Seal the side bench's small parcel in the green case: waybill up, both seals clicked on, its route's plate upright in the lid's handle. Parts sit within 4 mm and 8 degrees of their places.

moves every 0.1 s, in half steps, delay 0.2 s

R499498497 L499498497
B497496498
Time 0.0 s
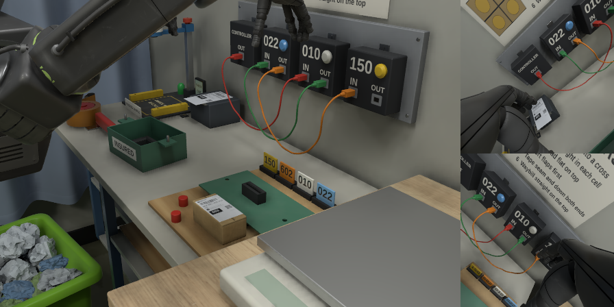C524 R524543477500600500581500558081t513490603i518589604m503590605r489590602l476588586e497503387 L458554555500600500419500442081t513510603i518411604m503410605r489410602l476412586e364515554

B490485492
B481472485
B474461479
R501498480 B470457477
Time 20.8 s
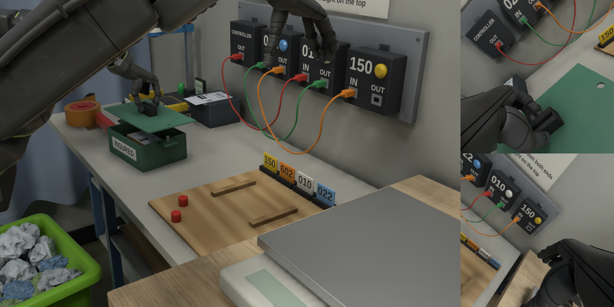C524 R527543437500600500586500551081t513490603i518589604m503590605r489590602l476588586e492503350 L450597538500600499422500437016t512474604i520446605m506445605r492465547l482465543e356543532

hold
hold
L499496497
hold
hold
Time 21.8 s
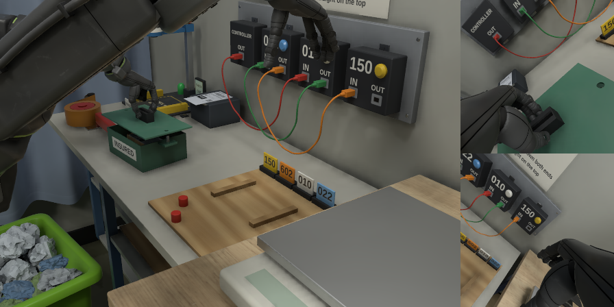C524 R528543437500600500586500551081t513490603i518589604m503590605r489590602l476588586e492503350 L449600539500600500423500437016t512474604i520446605m506445605r492465547l482465543e356544532

hold
L497496496503496499500
L495500496503494499500t503482494m499509496r499499500
L497504496
L497508496502496501500
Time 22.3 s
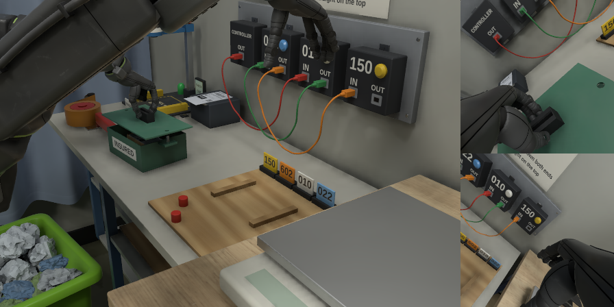C524 R528543437500600500586500551081t513490603i518589604m503590605r489590602l476588586e492503350 L449600539500600501424501436016t512474604i520446605m505446605r492465547l482465543e356544532

L499508497
L499510497
L499510497
L497510496
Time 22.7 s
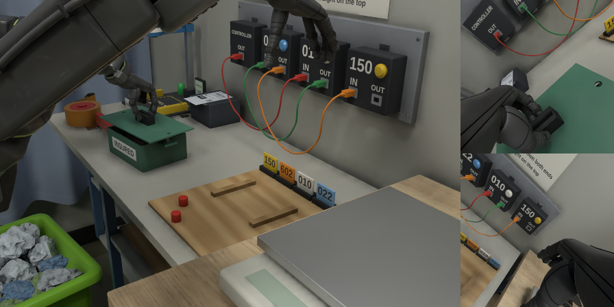C524 R528543437500600500586500551081t513490603i518589604m503590605r489590602l476588586e492503350 L449602539500600501425501434016t513475604i520446605m505446605r491464547l482465543e357544532

L499496497
hold
hold
hold
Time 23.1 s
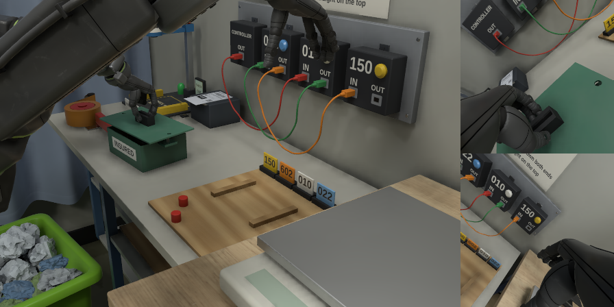C524 R528543437500600500586500551081t513490603i518589604m503590605r489590602l476588586e492503350 L449602538500600501425501434016t513475604i520446605m505446604r491464547l482465543e357544532

hold
hold
hold
L496494498500504500500
L496490498499508502500
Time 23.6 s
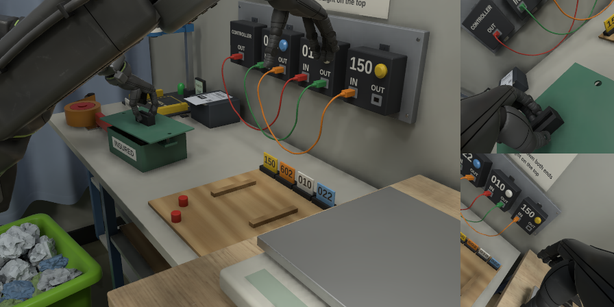C524 R528543437500600500586500551081t513490603i518589604m503590605r489590602l476588586e492503350 L449602538500600501425501434016t513475604i520446605m505446604r491464547l482465543e357544532

L496490498497510501500t501482494m500508497
L499496497
L499504497
L499508497
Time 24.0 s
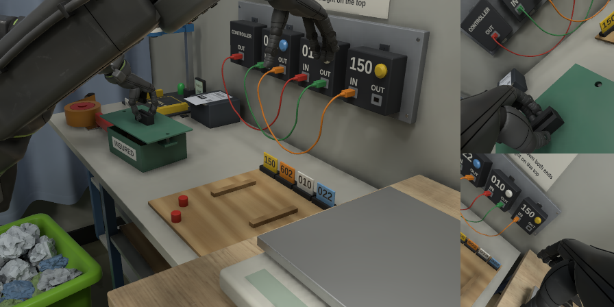C524 R528543437500600500586500551081t513490603i518589604m503590605r489590602l476588586e492503350 L448601539499600500422499438016t513475604i520446605m505446605r491464547l482465543e356544532

L499510497
L499510497
L499510497
L499508497
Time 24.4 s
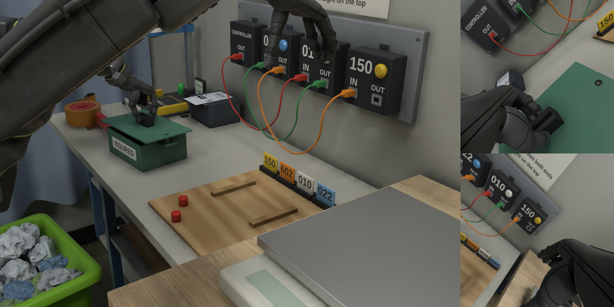C524 R528543437500600500586500551081t513490603i518589604m503590605r489590602l476588586e492503350 L449603539499600500422499438016t513475604i520446605m505446605r491464547l482465543e356544532

L499508497502500501500
L499508497
L499508497
hold
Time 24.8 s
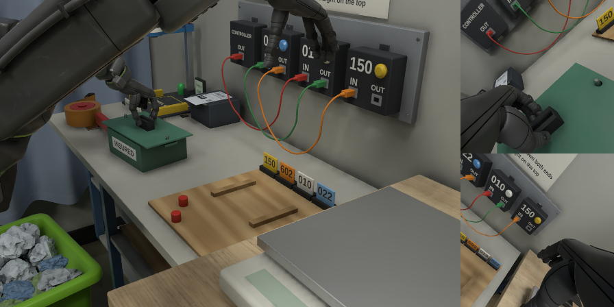C524 R528543437500600500586500551081t513490603i518589604m503590605r489590602l476588586e492503350 L449605539499600500422499438016t513474604i520446605m505446605r491464547l482465543e357545532

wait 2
Lt501483494i499509497
L498502499t500492498i499504499m500504499
L498504499t500501500i500499500m500500501
Lm500499500
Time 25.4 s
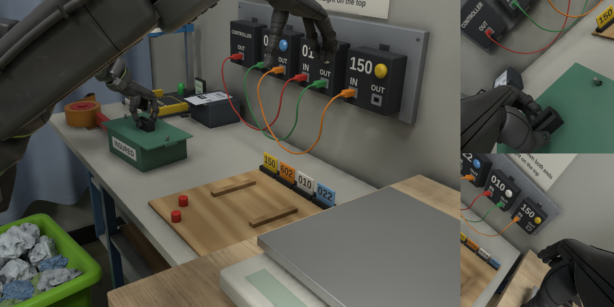C524 R528543437500600500586500551081t513490603i518589604m503590605r489590602l476588586e492503350 L449606538499600501422500438016t513475604i520446605m505446605r491464547l482465543e357545532

Lt500501500i500498500m500498500
Lt500502500i500498500m500498499
Lt500503500i500497500m500497500
Lt500505500i500496500m500496500r500501503l500501503
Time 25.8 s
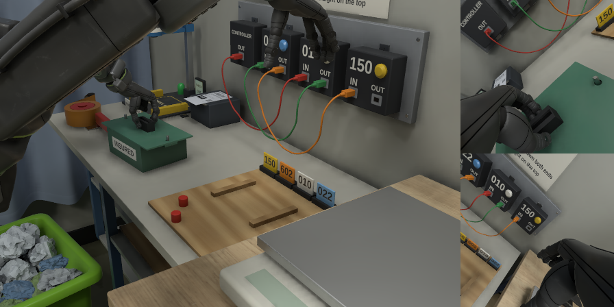C524 R528543437500600500586500551081t513490603i518589604m503590605r489590602l476588586e492503350 L449607539499600500422499438021t513477604i520443605m506443605r491464547l482465543e357545532

hold
Lt500503500m500498500r501502504l501502503
L500486496t500501500r500501504l501501503
L501466494r500501504
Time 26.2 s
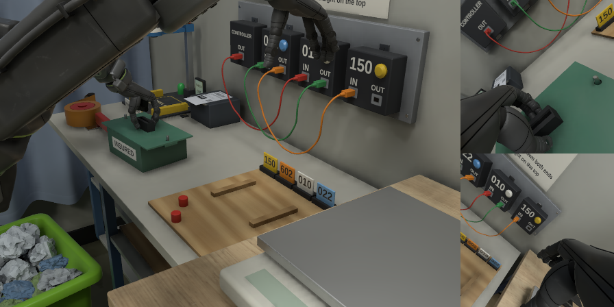C524 R528543437500600500586500551081t513490603i518589604m503590605r489590602l476588586e492503350 L449607539499600500422499438029t512482604i520440605m506440605r492466551l482467546e357545532

L506448478r500499503
L517438455r500500502l500500501
L529446425500502500500l500500502
L542460403500504500500e565468513
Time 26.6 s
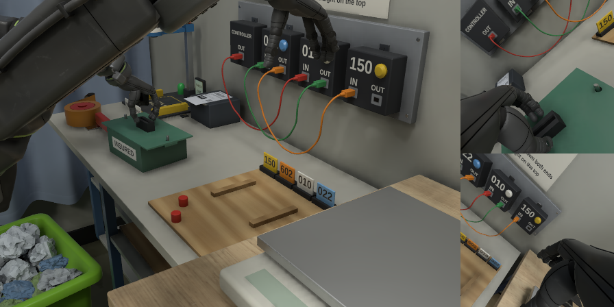C524 R527543437500600500586500551081t513490603i518589604m503590605r489590602l476588586e492503350 L450600536499600501422500438030t512482604i520439605m506439605r492466555l482467548e357544532

L549478388500508500500e583464513
L550492382498510499500
L551504380498510499500
L549512379498510499500
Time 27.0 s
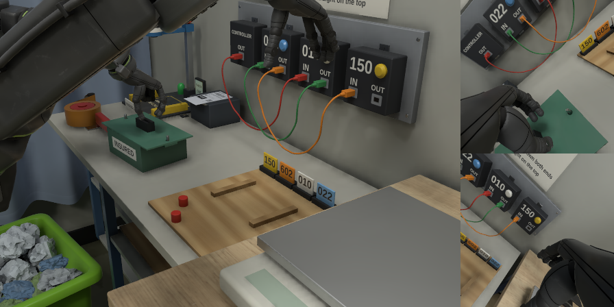C524 R528543437500600500586500551081t513490603i518589604m503590605r489590602l476588586e492503350 L457595518499600501419500441030t512482604i520439605m506439605r492466555l482467550e369538534

L549520379498512499500
L551526380498512499500e626488487
L550534382498512499500e635484473
L547540383498510499500e640474458
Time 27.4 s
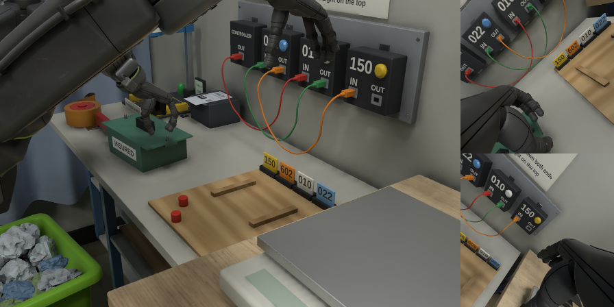C524 R528543437500600500586500551081t513490603i518589604m503590605r489590602l476588586e492503350 L466598498499600500416499446030t512482604i520439605m506439605r492466555l482467550e389536533

L545548388499508497500e639480445
L545556393e638490435
L536562411500504500500e616502438
L525562434e586518450
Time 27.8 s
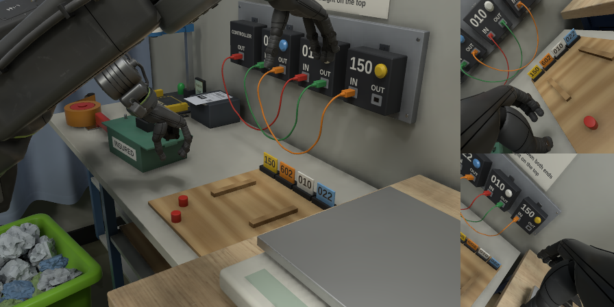C524 R528543437500600500586500551081t513490603i518589604m503590605r489590602l476588586e492503350 L474606479500600500413500450030t512482604i520439605m506439605r492466555l482467550e413533525

L512550461e553522468
L504530482
hold
hold
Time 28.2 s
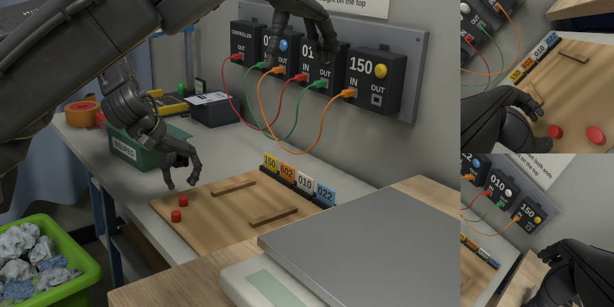C524 R528543437500600500586500551081t513490603i518589604m503590605r489590602l476588586e492503350 L477615470499600500413499451030t512482604i520439605m506439605r492466555l482467550e425535518

hold
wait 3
L496498503
hold
hold
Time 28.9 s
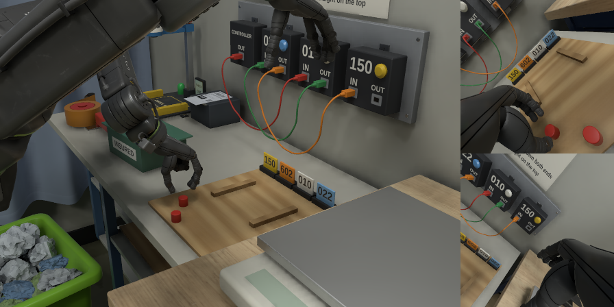C524 R528543437500600500586500551081t513490603i518589604m503590605r489590602l476588586e492503350 L477615470499600500413499451030t512482604i520439605m506439605r492466555l482467550e425536518

hold
hold
L498512499501500498500
L498526499
L498538499
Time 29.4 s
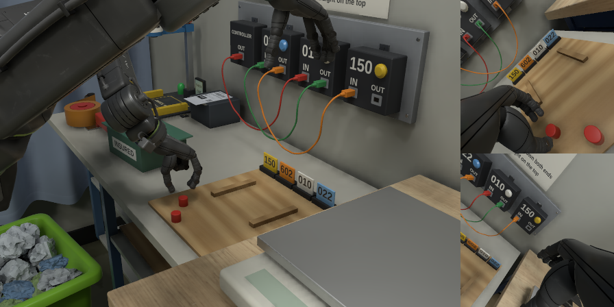C524 R528543437500600500586500551081t513490603i518589604m503590605r489590602l476588586e492503350 L477616470500600500413500451030t512482604i520439605m506439605r492466555l482467550e425536518

L500536500t500498500i500502500m500502500
L498526499t500492500i500507500m500508500
L498514499t500489500i500511500m500511500
Lt500499500i500501500m500501500
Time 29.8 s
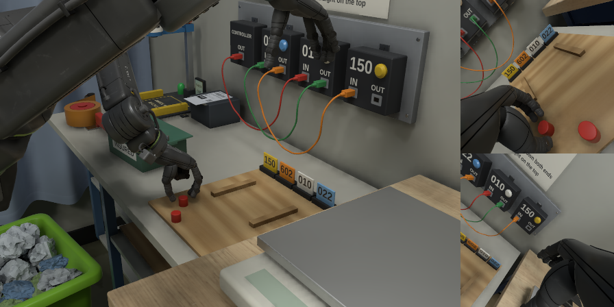C524 R528543437500600500586500551081t513490603i518589604m503590605r489590602l476588586e492503350 L477622470500600500413500451025t512479604i520442605m506442605r492466555l482467550e426541517

Lt501495499i500502500m500502499r500500499l500500499
Lt501489497i499503499m499504498r500500497l501500498
Lt501485496i499507498m499507498
Ll501500498
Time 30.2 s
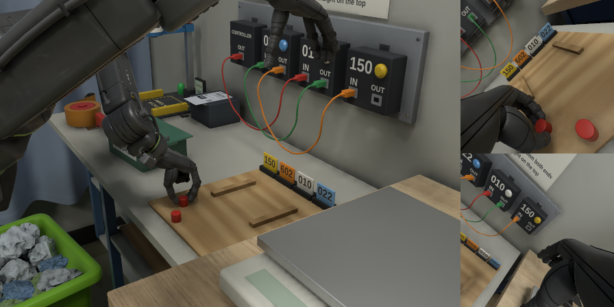C524 R528543437500600500586500551081t513490603i518589604m503590605r489590602l476588586e492503350 L477622470500600500413500451015t513474604i520446605m505446605r492466554l482467549e426541517

Li499508498m500507497r500500498l501500498
L496488505m500507497r500500498
L492468512i499507498r500500498l500500498
L481448531r500500498l500500498e460458523
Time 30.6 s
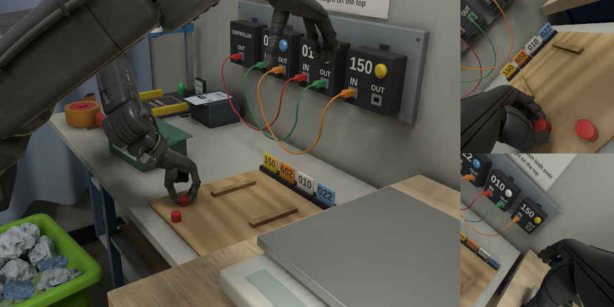C524 R528543437500600500586500551081t513490603i518589604m503590605r489590602l476588586e492503350 L477622470500600500413500451013t512473604i520447605m505448604r492466551l483467547e426541518

L467434555e427446541
L455432580498498499500t501487496m500506498r500499498l500499498e398446551
L447436597500496500500e376454556
L444442604500494500500e365466551
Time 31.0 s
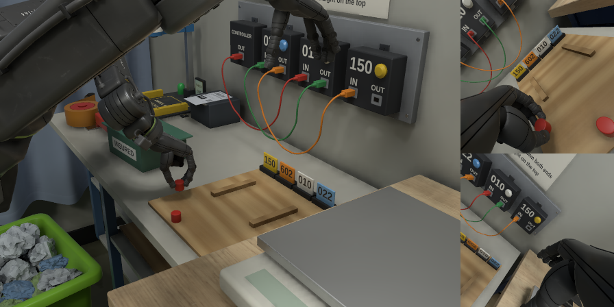C524 R528543437500600500586500551081t513490603i518589604m503590605r489590602l476588586e492503350 L473613478500600500413500451013t512473604i520447605m505448604r492466549l482467545e416533524

L440448607500492500500e355488544
L441454609500492500500r500499499l500499499e347510538
L441458609500490500500e350530526
L440462611502490501500e355538515
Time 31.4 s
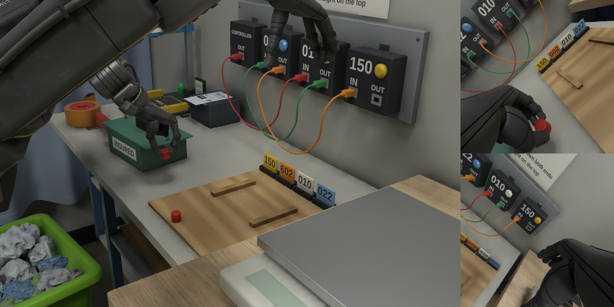C524 R528543437500600500586500551081t513490603i518589604m503590605r489590602l476588586e492503350 L464603497501600499415500447013t512473604i520447605m505448605r492465548l482466543e391530532

L438464610502488501500e363540503
L438468610502490501500r499499499e373544492
L438472612502490501500e381548485
L438476615502490501500
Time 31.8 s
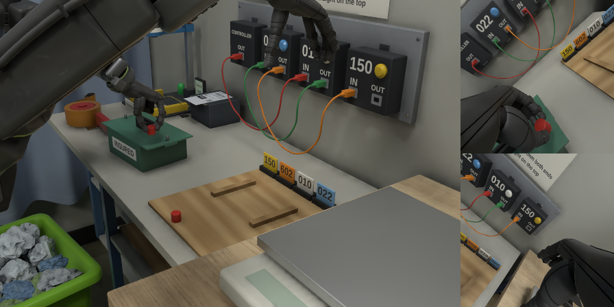C524 R528543437500600500586500551081t513490603i518589604m503590605r489590602l476588586e492503350 L454597516501600500418500442013t512473604i520447605m505448605r492465547l482465543e367537534

L438478615502490501500
L437484614502490501500
L437492614500492500500
L438502610
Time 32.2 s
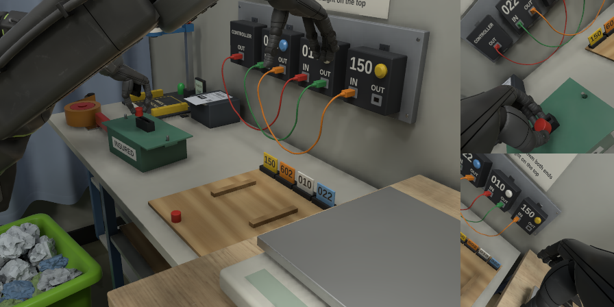C524 R528543437500600500586500551081t513490603i518589604m503590605r489590602l476588586e492503350 L444594536501600500422500438013t512473604i520447605m505448605r491464547l482465543e350544530

L440516607
L451530588502498501500
L466542561
L481538531
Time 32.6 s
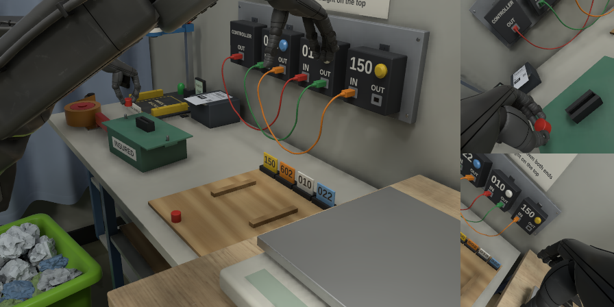C524 R527543437500600500586500551081t513490603i518589604m503590605r489590602l476588586e492503350 L434596554501600499423500436013t512473604i520447605m505448605r491464547l482465543e342549526

L492524512
hold
hold
hold
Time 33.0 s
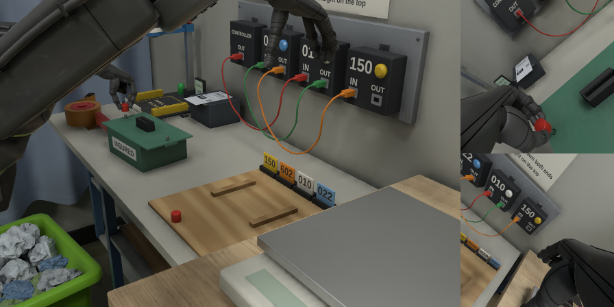C524 R528543437500600500586500551081t513490603i518589604m503590605r489590602l476588586e492503350 L432601559501600499423500436013t512473604i520447605m505448605r491464547l482465543e341549526

hold
L499498497
L500498496
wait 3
L500498496
L500500496498502495500
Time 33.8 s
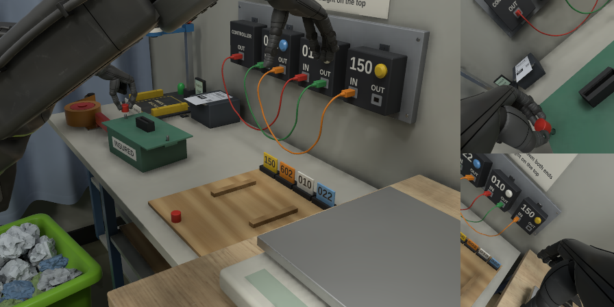C524 R528543437500600500586500551081t513490603i518589604m503590605r489590602l476588586e492503350 L432601558500600500423500436013t512473604i520447605m505448605r491464547l482465543e341549526

L498502495496502489500
L497504496
L497508496
L499510497
L499512497
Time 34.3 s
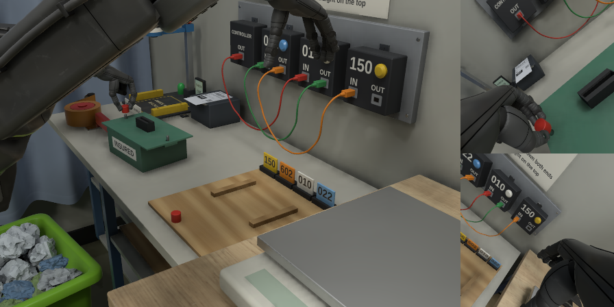C524 R527543437500600500586500551081t513490603i518589604m503590605r489590602l476588586e492503350 L432602558505600498423502437013t512473604i520447605m505448605r491464547l482465543e339550525

L499510497t502487496
L499510497501500498500
L499510497
L499510497
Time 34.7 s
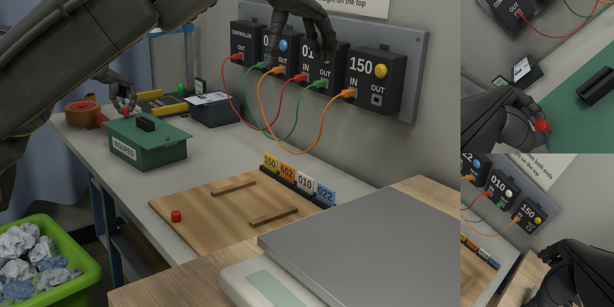C524 R528543437500600500586500551081t513490603i518589604m503590605r489590602l476588586e492503350 L432604558505600498423503437013t512473604i520447605m505448605r491464547l482465543e340550525

L499506497
hold
hold
hold
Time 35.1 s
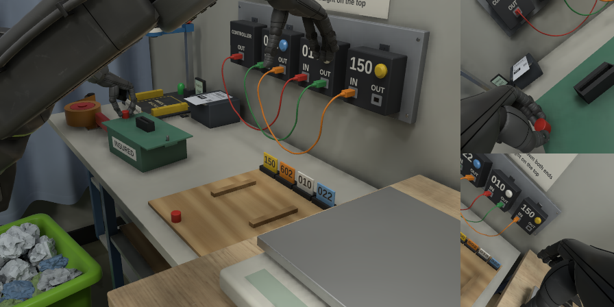C524 R527543437500600500586500551081t513490603i518589604m503590605r489590602l476588586e492503350 L432606558506600498423503436013t512473604i520447605m505448605r491464547l482465543e340550525

Lt501493498i499504499m500503499
Lt500501500i500501500m500501500
Li500499500m500499500
Lt500501500i500498500m500498500
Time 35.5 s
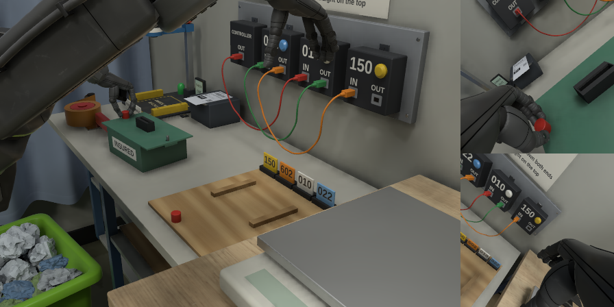C524 R527543437500600500586500551081t513490603i518589604m503590605r489590602l476588586e492503350 L432606558506600498423503437014t512474604i520447605m505448605r491464547l482465543e340550525

Lt500501500i500497500m500497500
Lt500502500i500497500m500497500
Lt500504500i500497500m500497500
Lr500501503l500501503
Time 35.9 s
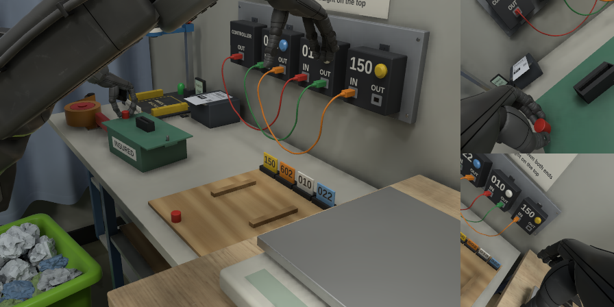C524 R528543437500600500586500551081t513490603i518589604m503590605r489590602l476588586e492503350 L432606558506600498423503437019t512476604i520444605m505445605r491464547l482465543e340550525

Lt501503500i500498500m500498500
Lr500501506l501502503
L499490497r500501504l501501504
L501474498501500503500r500500503l500500503
